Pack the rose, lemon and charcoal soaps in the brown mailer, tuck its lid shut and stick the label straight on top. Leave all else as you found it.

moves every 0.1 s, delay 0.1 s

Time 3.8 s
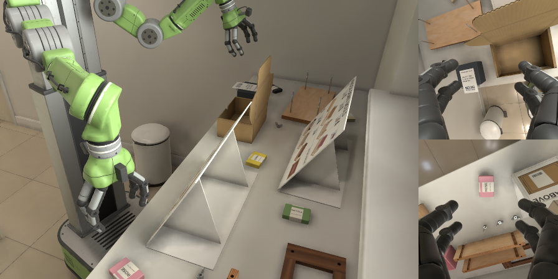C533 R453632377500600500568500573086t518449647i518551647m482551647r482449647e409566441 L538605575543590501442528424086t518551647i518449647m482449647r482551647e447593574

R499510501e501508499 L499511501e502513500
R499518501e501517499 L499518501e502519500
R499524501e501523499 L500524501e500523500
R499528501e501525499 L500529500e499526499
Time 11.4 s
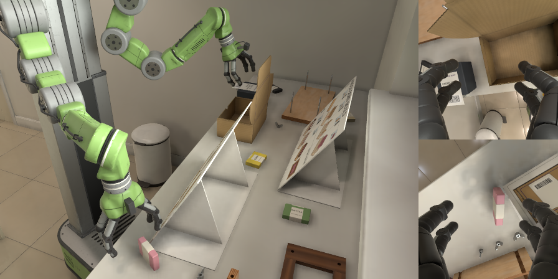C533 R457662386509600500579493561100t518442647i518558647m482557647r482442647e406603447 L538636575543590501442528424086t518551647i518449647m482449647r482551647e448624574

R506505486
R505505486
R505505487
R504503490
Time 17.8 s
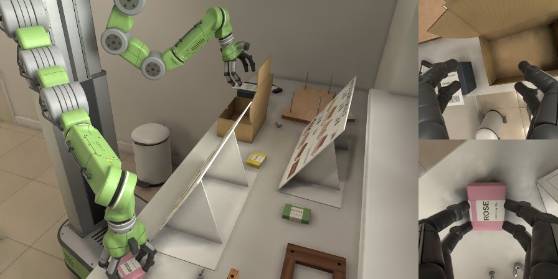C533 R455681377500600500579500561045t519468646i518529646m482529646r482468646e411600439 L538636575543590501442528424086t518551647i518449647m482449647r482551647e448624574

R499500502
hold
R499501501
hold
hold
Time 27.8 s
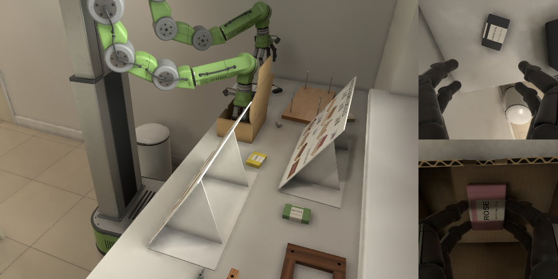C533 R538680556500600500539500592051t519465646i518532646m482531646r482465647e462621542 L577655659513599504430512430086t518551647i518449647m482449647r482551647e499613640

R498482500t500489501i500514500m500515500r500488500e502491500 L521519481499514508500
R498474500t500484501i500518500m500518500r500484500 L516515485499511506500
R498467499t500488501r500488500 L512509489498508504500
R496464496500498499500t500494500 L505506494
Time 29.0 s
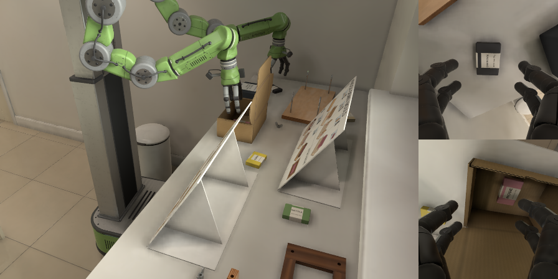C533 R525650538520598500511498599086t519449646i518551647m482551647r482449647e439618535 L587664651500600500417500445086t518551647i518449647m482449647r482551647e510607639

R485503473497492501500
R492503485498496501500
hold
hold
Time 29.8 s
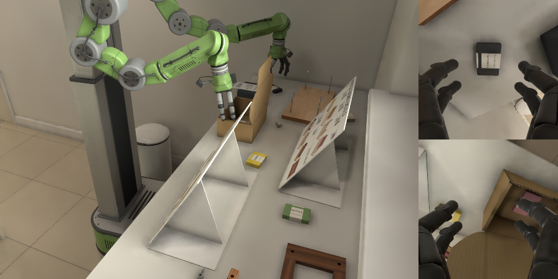C533 R520651528519598499501501600086t519449646i518551647m482550647r482449647e436618533 L587666651500600500417500445083t518549647i518450647m482450647r482550647e510608639

L500526500t500498500i500505500m500505500r500495500
L500527500i500505500m500505500r500495500
L499523500
L499516499t500499500i500503500m500503500r500497500
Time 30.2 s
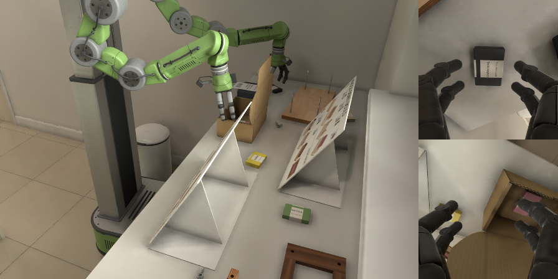C533 R520651528519598498501501600086t519449646i518551647m482550647r482449647e436618533 L587677651500600500417500445073t518545647i518456647m482456647r482544647e511610639

L498510499t500499500i500504500m500504500r500496500
L499504499t500490499i500515498m500515498r500485498
Lt500499500i500502500m500502500r500498500
L499499499t500499500i500497500m500497500r500503500
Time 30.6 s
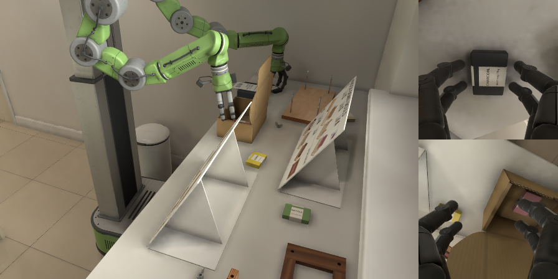C533 R520651528519598499501501600086t519449646i518551647m482550647r482449647e436618533 L587681651500600500417500445060t518540646i518464646m482464646r482536646e511611639

hold
Lt500499500i500501500m500501500r500499500
L499499500t500493500i500510500m500510500r500490500
L499500500t500488500i500512500m500512500r500488500
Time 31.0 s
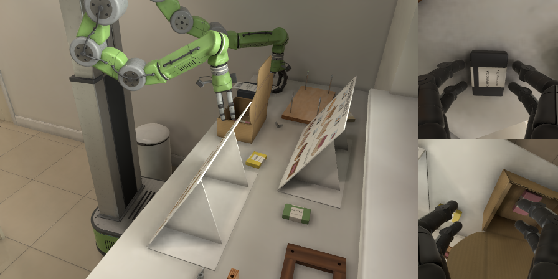C533 R520651528519598499501501600086t519449646i518551647m482551647r482449647e436618533 L587681651500600500417500445065t518541647i518461646m482461646r482539646e511611639

Lt500488500i500506500m500506500r500494500
L499500499t500495499i500508499m500508499r500492499
Lt500485495i500525492m500525492r500475492
Lt500473490i500542482m500542482r500459483
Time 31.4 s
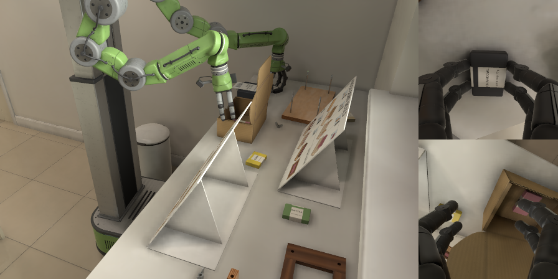C533 R520651528519598499501501600086t519449646i518551647m482550647r482449647e436618533 L587681651500600500417500445049t518532647i518468647m482468647r482532647e511611639

Lt500470488i500544479m500545479r500456479
Lt500471489i500543480m500543480r500457480
Lt500472490i500541482m500541482r500458482
R497499497501505501500 L498494500t500473490i500540482r500459482
R496499495501513501500 L498487500
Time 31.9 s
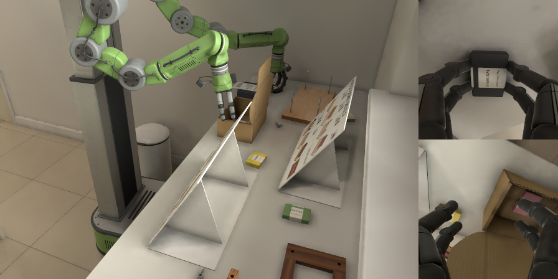C533 R520651528519598499501501600086t519449646i518551647m482551647r482449647e436618533 L587681651500600500417500445045t518531646i518470646m482470646r482531646e511611639

R495499491502523501500 L498478499500502500500
R493498488503532502500 L497472498500506500500i500540483m500540483r500460483
R492498487504536503500e504496498 L497472497500511499500e500497499
R492499487504537503500 L496476496501517499500e498502498
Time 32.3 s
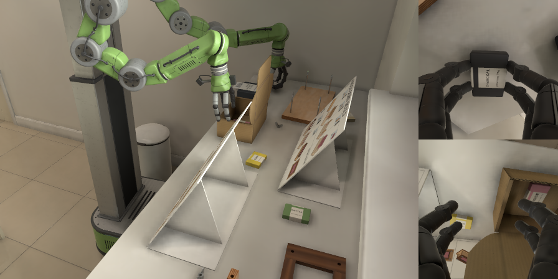C533 R518651525516599496537498593086t519449646i518551647m482551646r482449647e436618533 L587672650501600500414501450045t518531646i518470646m482470646r482531646e509610638

R492499486504538503500 L494481495501522500500
R492498486503538503500 L493485494501525500500
R492498486503538503500e505493497 L493486494501527499500e499501498
R492498486504538503500e503489497 L492487493501528499500e496506497
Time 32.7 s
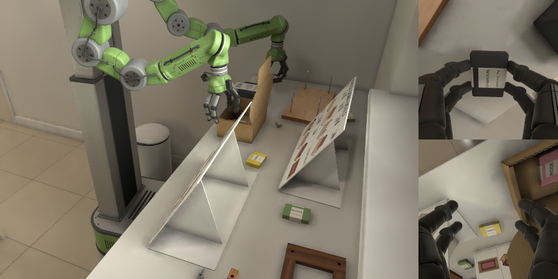C533 R515650519509599494580497560086t519449646i518551647m482551646r482449647e438616532 L585665648502600501402503480045t518531646i518470646m482470646r482531646e507612637

R492499486504537503500e504490496 L491488493501528500500e496506497
R493499486503537503500 L490489492501528500500e495504497
R497498483502538502500 L492488491500528500500
R502499480502538502500 L491489490500528500500
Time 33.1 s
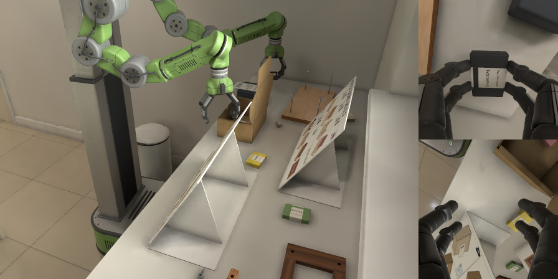C533 R512650513502600496600499510086t519449646i518551647m482551646r482449647e440614530 L582660646504600501402504520045t518531646i518470646m482470646r482531646e504614636

R511499477501533501500 L490490490501528500500
R520499476499527501500 L489490489501528500500
R529499477499518500500 L488490487501528500500
R535499478499510500500 L487490486501528501500
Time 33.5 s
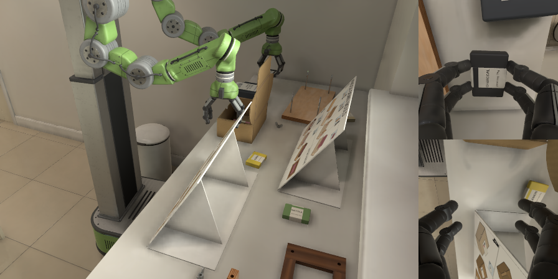C533 R520650503498600497593501463086t519449646i518551647m482551646r482449647e451613525 L577656641505600500421504562045t518531646i518470646m482470646r482531646e501616634

R539499480 L486491485501528501500
R541499481 L486492484501529501500
R538503484499499498500 L485492483501528501500
R532509486 L484492481501528501500
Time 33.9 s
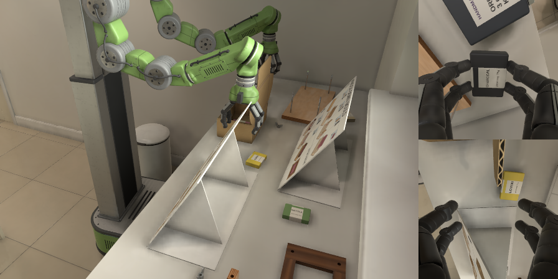C533 R534650496497600497592502460086t519449646i518551647m482551646r482449647e468610519 L573653635505600500449502586045t518531646i518470646m482470646r482531646e497617631

R521519491499500498500 L483492480501528501500
R512527495 L482493478500528502500
R506528499 L481494476500528502500t500474491i500539483
R503523500500500498500 L480494474500528502500
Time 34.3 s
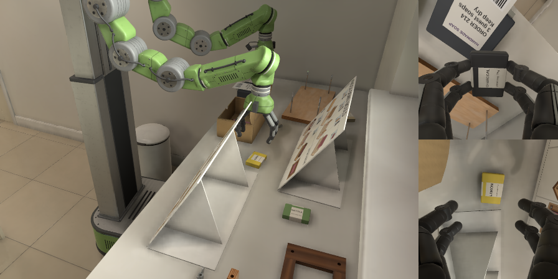C533 R543659492497600496591501459086t519449646i518551647m482551646r482449647e473614517 L566650627503600500487500599045t518531646i518470646m482470646r482531646e491617628

R500514501 L479495473501528502500
L478495472501528502500
R499501501 L480496475500524502500
L485497480500518502500
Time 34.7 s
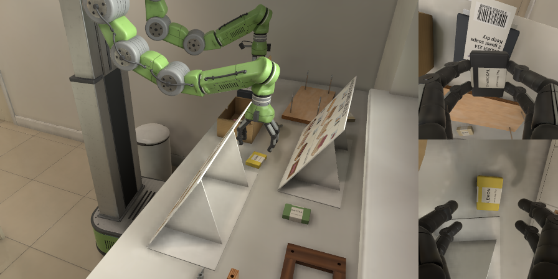C533 R544664492498600497591500458086t519449646i518551647m482551646r482449647e472615518 L557649615502600501527499596046t518531646i518470646m482470646r482531646e485615624

L491498489500510501500
R499499500 L496499495
L499499500499501500500
hold
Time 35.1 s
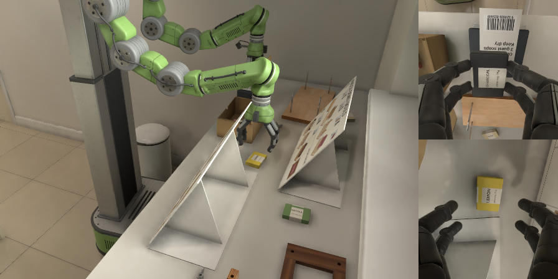C533 R544664492499600497591500459086t519449646i518551647m482551646r482449647e472616518 L554648611501600500539499592046t518531646i518470646m482470646r482531646e483614623

hold
hold
hold
R499506501500501500500t500506500i500496500m500496500r500503500
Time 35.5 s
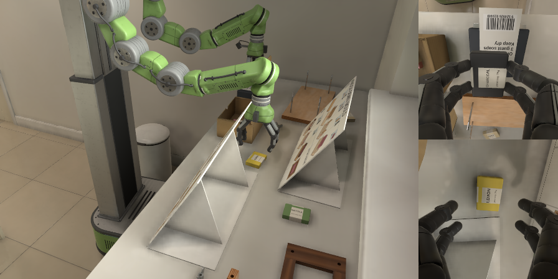C533 R544664492499600496591500459086t519449646i518551647m482551646r482449647e472616518 L554648611500600500539500592046t518531646i518470646m482470646r482531646e483614623

R500514502500502500500t500507500i500495500m500495500r500504500
R501522502500504500500t500506500i500495500m500495500r500504500
R501526502500505500500t500502500i500495500m500495500r500504500
R500526502i500495500m500495500r500504500
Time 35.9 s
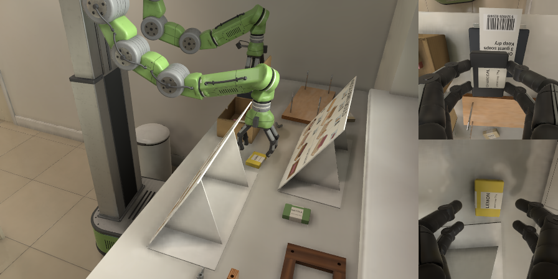C533 R544673493498600497589501454075t519455646i518546646m482546646r482453647e472618518 L555648611500600500539500592046t518531646i518470646m482470646r482531646e483614623

R500522502500502499500r500505500
R499517501t500502500m500498500
R499511501t500503500i500494500m500494500r500505500
Rt500509500i500486499m500486499r500513499
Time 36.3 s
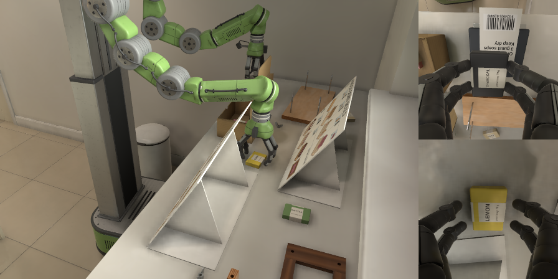C533 R545680493498600497588500453069t519457647i518542647m482542646r482458647e472620518 L555648611500600500539500592046t518531646i518470646m482470646r482531646e483614623

R499500500t500502500i500498500m500498500r500502500
Rt500499500i500504500m500504500r500497500
hold
Rt500498500r500496500
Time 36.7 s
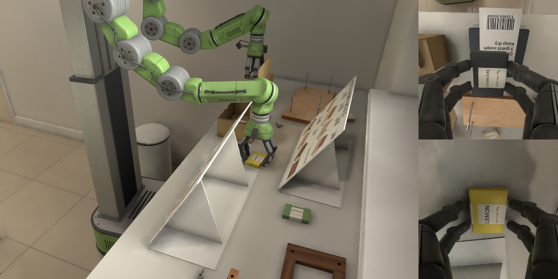C533 R545681493498600497588500453067t519458647i518541646m482540646r482459647e472620518 L555648611500600500539500592046t518531646i518470646m482470646r482531646e483614623

R499500500t500507500i500492500m500492500r500508500
Rt500512500i500488500m500488500r500512500
R498501501t500512500i500488500m500488500r500512500
R498501501t500504499i500494499m500494499r500506499
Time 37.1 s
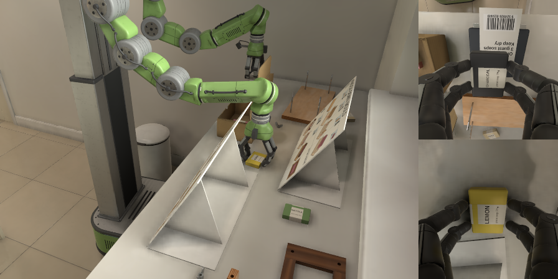C533 R545681493498600497588500453049t519468647i518533647m482532647r482467647e472620518 L555648611500600500539500592046t518531646i518470646m482470646r482531646e483614623

Rt500513496i500479494m500479494r500521494
R499501500t500525491i500462485m500462485r500538485
Rt500532487i500454478m500455478r500546478
Ri500455479m500456479
Rt500531488i500457480m500457480r500545479
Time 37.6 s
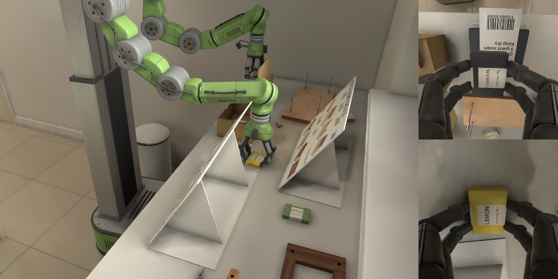C533 R545681493498600497588500453045t519469645i518531646m482530646r482469646e472620518 L554648611500600500539500592046t518531646i518470646m482470646r482531646e483614623

R499496500t500529489i500458481m500459481r500543480
R498489500500499500500i500458482m500459482r500542482
R498478500500498500500t500528490i500459482m500460482
R498469500500497500500
R498462500499496500500 L498499500
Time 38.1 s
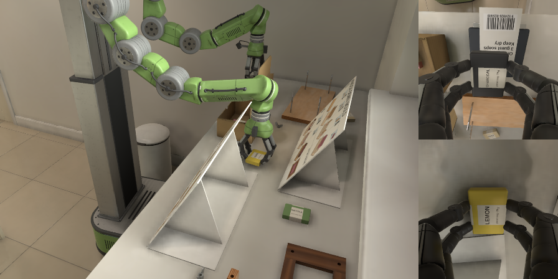C533 R544676493498600497589500454045t519469645i518531646m482530646r482469646e471619518 L555648611500600500539500592046t518531646i518470646m482470646r482531646e483614623

R497459500499496500500
R495458501500497501500
R492458501500498501500
R485464504500498501500
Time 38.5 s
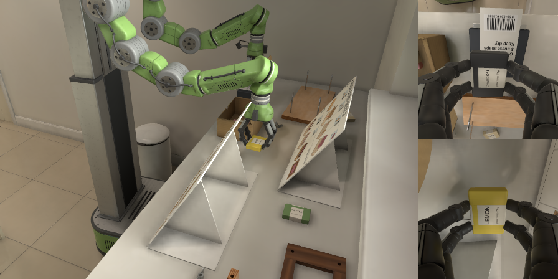C533 R543659493499600496591499459045t519469645i518531646m482530646r482469646e471614518 L554648611500600500539500592046t518531646i518470646m482470646r482531646e483614623

R476474509
R467484514
R459492517t500527490i500460483m500461483r500541482
R456497519500498501500
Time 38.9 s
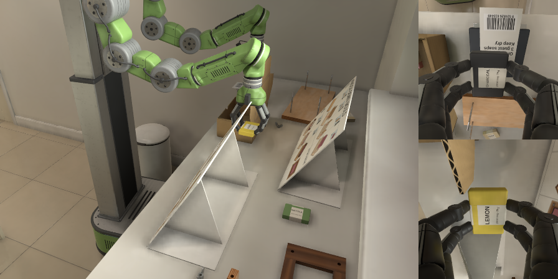C533 R530650498499600495592499460045t519469645i518531646m482530646r482469646e461614522 L554648611500600500539500592046t518531646i518470646m482470646r482531646e483614623

R458500521501496501500
R467501524501490501500
R478501526501482502500
R489501529501475502500
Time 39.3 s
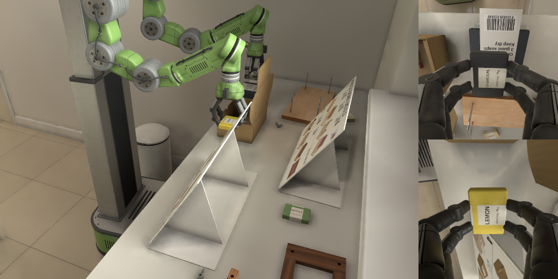C533 R518650507500600496595498470045t519469645i518531646m482530646r482469646e447616528 L554648611500600500539500592046t518531646i518470646m482470646r482531646e483614623

R496501531501470501500
R500501533501467500500
R503500534501466500500
R508501537501466500500
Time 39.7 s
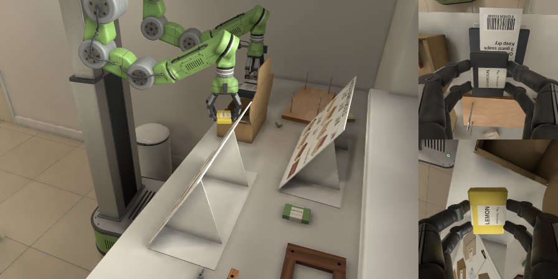C533 R517650520501600497599499513045t519469645i518531646m482530646r482469646e445615532 L555648611500600500539500592046t518531646i518470646m482470646r482531646e483614623

R514502540500466500500
R520503543500466500500
R524503544500466500500
R525503544500467499500
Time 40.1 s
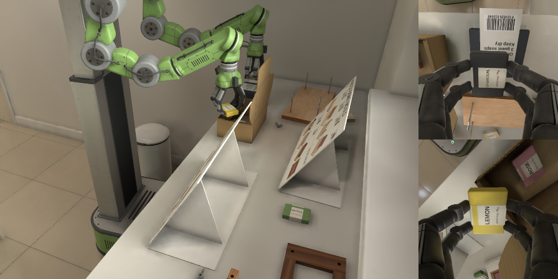C533 R524651536502600497581500558045t519469645i518531646m482530646r482469646e451614536 L554648611500600500539500592046t518531646i518470646m482470646r482531646e483614623

R525502545501467499500
R521502540501470499500
R516501532501476499500
R510500520501485498500
